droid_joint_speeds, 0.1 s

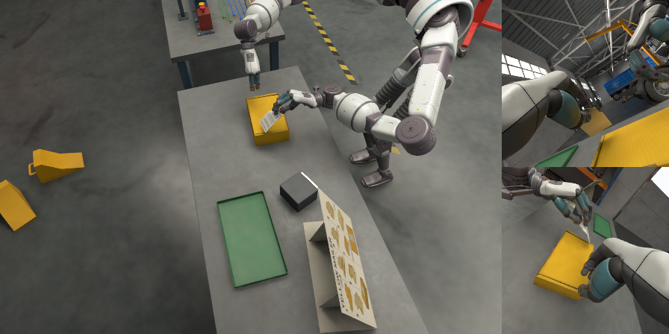R joints 94 36 -71 87 95 -65 -36, 774 -40 963, 0 1 -100, 17 98 1, 22, tips 21 37 153, 29 79 154, 6 80 154. L joints 83 56 -94 124 -40 -78 106, 723 182 976, 85 4 -53, -53 -3 -85, 0, tips 22 -51 152, 33 -68 154, 9 -67 153. Torso joints 471. Base. Camera 1013 1292 2149, -7 -58 -81, -97 23 -8

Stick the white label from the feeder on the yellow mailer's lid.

[-0.02, 0.00, -0.01, 0.00, 0.00, 0.01, -0.01, 0.82, 0.000, 0.000, 0.000, 0.000, 0.000, 0.000, 0.000, 0.000, 0.000, 0.00, -0.42, -0.02, -0.18, -0.06, -0.02, -0.07, 1.00, 0.000, 0.000, 0.000, 0.000, 0.000, 0.000, 0.000, 0.000, 0.000, 0.008, 0.000, 0.000, 0.00]
